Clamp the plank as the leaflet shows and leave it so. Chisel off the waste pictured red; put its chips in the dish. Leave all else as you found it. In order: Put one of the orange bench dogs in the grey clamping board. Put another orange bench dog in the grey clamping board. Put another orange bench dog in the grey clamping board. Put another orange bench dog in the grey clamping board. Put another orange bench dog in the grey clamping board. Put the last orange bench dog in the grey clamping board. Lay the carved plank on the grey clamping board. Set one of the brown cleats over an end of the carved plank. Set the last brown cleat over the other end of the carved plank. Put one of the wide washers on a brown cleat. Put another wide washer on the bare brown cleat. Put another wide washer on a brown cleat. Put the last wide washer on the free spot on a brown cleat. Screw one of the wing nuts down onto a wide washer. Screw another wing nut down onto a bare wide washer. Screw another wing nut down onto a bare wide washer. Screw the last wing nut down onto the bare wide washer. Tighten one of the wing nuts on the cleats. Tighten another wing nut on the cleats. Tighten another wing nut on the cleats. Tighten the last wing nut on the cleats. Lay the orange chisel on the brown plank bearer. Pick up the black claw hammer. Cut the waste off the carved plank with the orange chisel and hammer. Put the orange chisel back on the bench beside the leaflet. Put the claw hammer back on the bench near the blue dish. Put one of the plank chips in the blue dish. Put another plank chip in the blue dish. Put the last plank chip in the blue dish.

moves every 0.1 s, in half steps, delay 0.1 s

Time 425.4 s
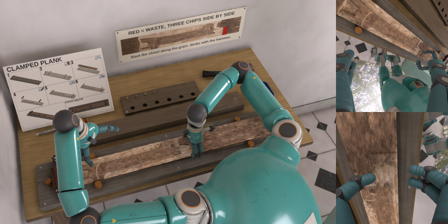C550 R521832476499600503530504405055t500464635i512535635m488535635e568778533 L438779445533590528563457565126t500575645i512426647m488425647e436765366

R488514507
R478530511
R480538508
R487534505
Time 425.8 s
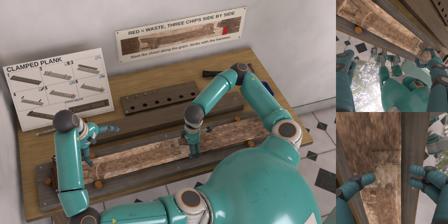C550 R517837478499600503530503405055t500464635i512535635m488535635e567782532 L438779445533590528563457565126t500575645i512426647m488425647e436765366

R494520501
R500506500
hold
hold
hold
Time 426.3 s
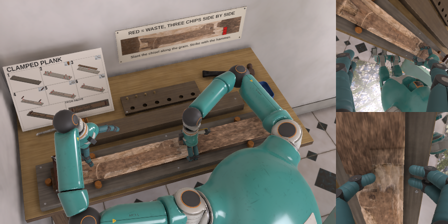C550 R517840478499600503530503405055t500464635i512535635m488535635e567783532 L438779445533590528563457565126t500575645i512426647m488425647e436765366

R499502502
hold
R500504500
R500504500
R500506500
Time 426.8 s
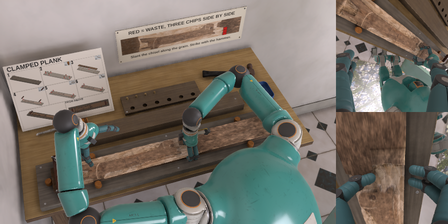C550 R517840478499600503530503405054t500464634i512535635m488535635e567784533 L438779445533590528563457565126t500575645i512426647m488425647e436765366

R500506500
R500500500t500499500
hold
hold
Rt500499500
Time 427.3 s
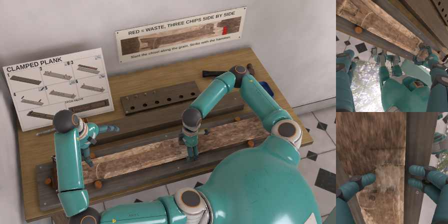C550 R517840478499600503530503405054t500464634i512535635m488535635e567784532 L438779445533590528563457565126t500575645i512426647m488425647e436765366

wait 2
R500500500t500498500
R501500498499500497500
R502500497
R501502496t500499501
R501502496
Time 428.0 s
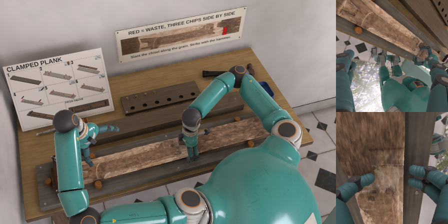C550 R517840478500600503530503405056t500462634i512535635m488535635e566784532 L438779445533590528563457565126t500575645i512426647m488425647e436765366

R501502496t500501501
R502502494
R502502494t500501500
R502500494
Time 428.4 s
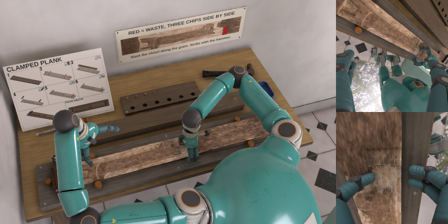C550 R517841477500600503530503405055t500463635i512535635m488535635e566784532 L438779445533590528563457565126t500575645i512426647m488425647e436765366

R501500491
R501502491
R501502491
R501502491
